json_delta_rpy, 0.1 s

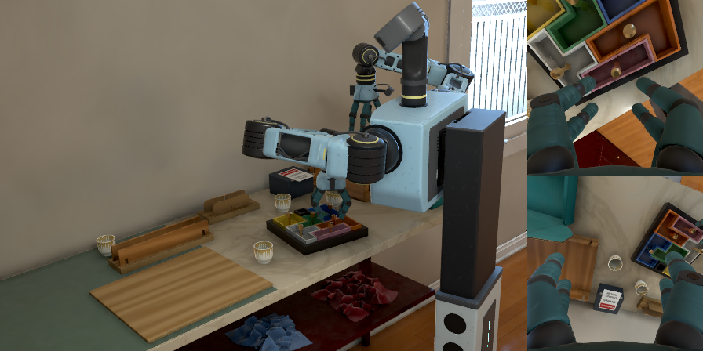R 337 -320 299, 0 0 -100, 0 100 0, 112, tips 19 -66 131, 19 66 131, -19 66 131, -19 -66 131. L 322 -52 101, 2 1 -100, -83 -56 -2, 46, tips 19 32 131, 19 -30 131, -19 -30 131, -19 30 131. Base. Camera -546 1488 872, 55 -76 -34, -82 -56 -6

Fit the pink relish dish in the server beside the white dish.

{"left": {"position": {"x": -0.6, "y": 0.2, "z": 21.7}, "rotation": {"roll": 0.2, "pitch": 0.3, "yaw": -3.1}, "grip": 0.53}}
